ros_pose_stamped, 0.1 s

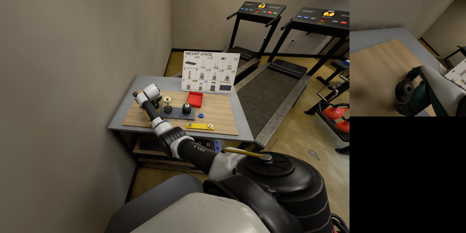R 672 -205 912, 0 0 -100, 91 -41 0, 71, tips 15 4 124, 24 90 126, 6 89 125, -10 40 66, -21 40 59. Base. Head -28 49. Camera 65 -39 1506, 57 -31 -77, -47 -88 0
pose: {position: {x: 0.6722, y: -0.2048, z: 0.9116}, orientation: {x: -0.839, y: -0.543, z: 0.000, w: 0.001}}
gripper: {position: 0.0708}
thumb: {thumb_x: 0.0151, thumb_y: 0.0037, thumb_z: 0.1244}
index: {index_x: 0.0240, index_y: 0.0895, index_z: 0.1256}
middle: {middle_x: 0.0063, middle_y: 0.0895, middle_z: 0.1252}
ring: {ring_x: -0.0098, ring_y: 0.0404, ring_z: 0.0660}
little: {little_x: -0.0211, little_y: 0.0396, little_z: 0.0593}
base: {forward: 0.0000, left: 0.0000, turn_left: 0.000}
head: {pan: -0.494, tilt: 0.861}

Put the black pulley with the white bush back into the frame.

pose: {position: {x: 0.6723, y: -0.2048, z: 0.9116}, orientation: {x: -0.840, y: -0.543, z: 0.000, w: 0.001}}
gripper: {position: 0.0670}
thumb: {thumb_x: 0.0151, thumb_y: 0.0097, thumb_z: 0.1244}
index: {index_x: 0.0240, index_y: 0.0840, index_z: 0.1256}
middle: {middle_x: 0.0063, middle_y: 0.0836, middle_z: 0.1252}
ring: {ring_x: -0.0099, ring_y: 0.0412, ring_z: 0.0654}
little: {little_x: -0.0208, little_y: 0.0396, little_z: 0.0593}
base: {forward: 0.0000, left: 0.0002, turn_left: 0.000}
